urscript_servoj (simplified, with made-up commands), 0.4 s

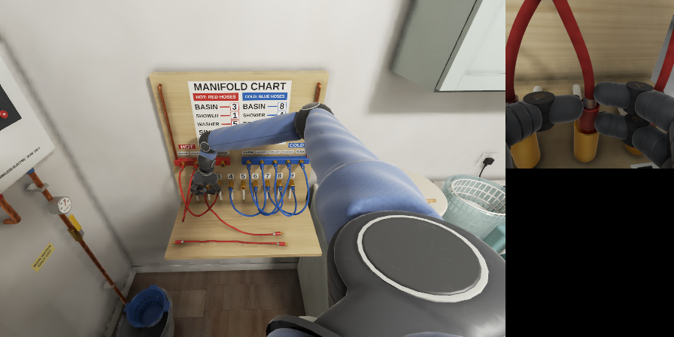R joints 77 56 -100 78 -52 -14 67, 886 -567 159, 31 -7 -95, 71 68 18, 9, tips 0 -17 159, 15 12 160, -15 16 161. Torso joints 947. Base. Head -48 37. Camera 114 -73 977, 53 -59 -60, -74 -67 0
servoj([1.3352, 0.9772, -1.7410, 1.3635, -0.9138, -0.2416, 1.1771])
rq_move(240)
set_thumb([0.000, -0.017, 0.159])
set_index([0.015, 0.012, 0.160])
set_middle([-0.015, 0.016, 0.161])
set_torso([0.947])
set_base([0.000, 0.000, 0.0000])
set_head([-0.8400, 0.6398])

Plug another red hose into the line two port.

servoj([1.3319, 0.9752, -1.7358, 1.3557, -0.9158, -0.2390, 1.1736])
rq_move(255)
set_thumb([0.000, -0.002, 0.150])
set_index([0.015, 0.000, 0.154])
set_middle([-0.015, 0.002, 0.154])
set_base([0.000, 0.000, -0.0001])
